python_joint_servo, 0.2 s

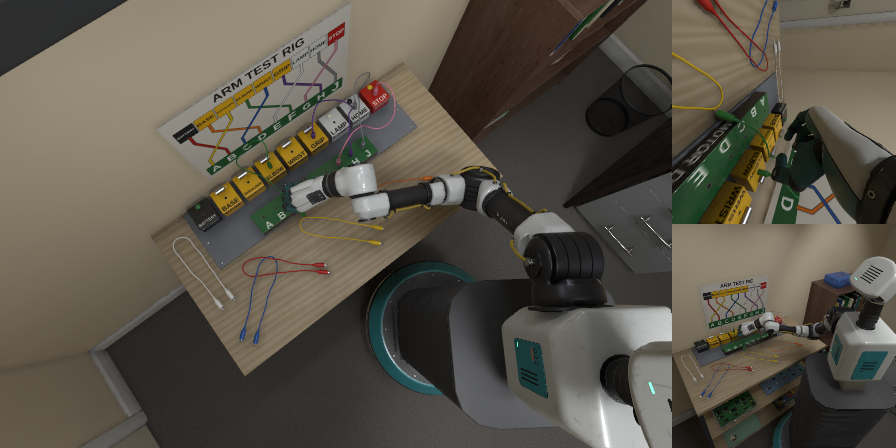R joints 3 40 111 26 -48 -44, 532 -425 121, 54 -52 -67, 71 70 3, 12, tips 17 28 106, 17 66 108, 7 44 73, -10 41 62, -22 40 58. Torso joints 312. Base. Camera 432 -136 1096, -2 -19 -98, -100 4 1
arm.servo_j([0.055, 0.691, 1.930, 0.461, -0.836, -0.763])
arm.gripper.move(0.012)
arm.move_thumb(0.017, 0.028, 0.106)
arm.move_index(0.017, 0.066, 0.108)
arm.move_middle(0.007, 0.044, 0.073)
arm.move_ring(-0.010, 0.041, 0.062)
arm.move_little(-0.022, 0.040, 0.058)
torso.move(0.312)
base.move(0.000, 0.000, 0.000)

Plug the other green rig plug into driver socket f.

arm.servo_j([0.127, 0.519, 2.008, 0.372, -1.166, -0.749])
arm.gripper.move(0.011)
arm.move_thumb(0.017, 0.028, 0.107)
arm.move_index(0.017, 0.065, 0.108)
arm.move_middle(0.007, 0.044, 0.074)
arm.move_ring(-0.010, 0.041, 0.064)
arm.move_little(-0.021, 0.040, 0.059)
